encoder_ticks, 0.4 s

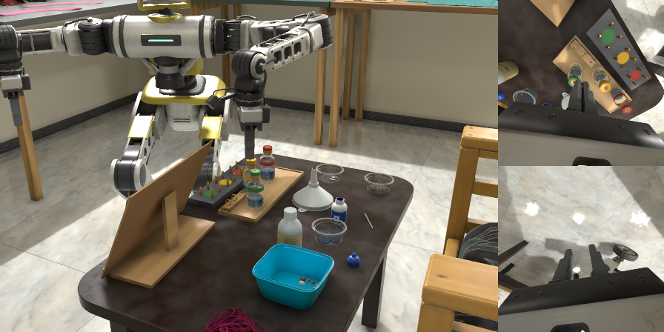R joints 74 77 -63 118 -88 102 -79, 361 -339 173, 1 -1 -100, -86 -51 0, 30. L joints 104 50 -108 88 99 -83 136, 494 283 141, 0 0 -100, -99 -16 0, 2. Torso joints 33. Base. Camera 1608 360 586, -92 -7 -39, -7 100 -1
2889,2921,1333,3396,1045,3206,1145,30,3231,2615,820,3052,3178,1104,3592,2,33,0,0,2048

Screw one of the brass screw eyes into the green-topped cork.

2889,2921,1333,3396,1045,3206,1145,30,3229,2610,824,3010,3176,1096,3762,0,33,0,0,2048
